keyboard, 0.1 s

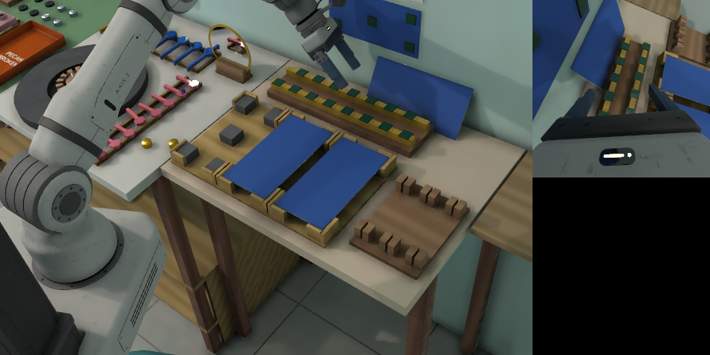R 87 861 1159, 53 76 -38, -33 -22 -92, 98. Base. Camera 962, -8 71 70, 99 11 0

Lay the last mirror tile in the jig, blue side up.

> d6 f8 w5 k1 q2 l1
